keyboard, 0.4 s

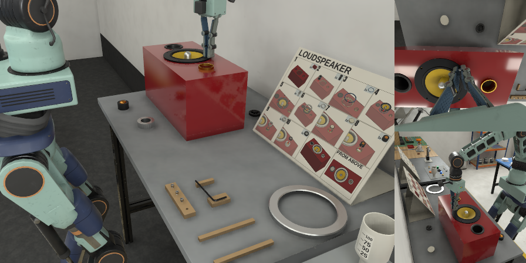R 41 324 1192, 0 100 0, 66 0 -75, 7. Base. Camera 549, 0 47 88, 100 0 0

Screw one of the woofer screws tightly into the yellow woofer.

> s1 z15
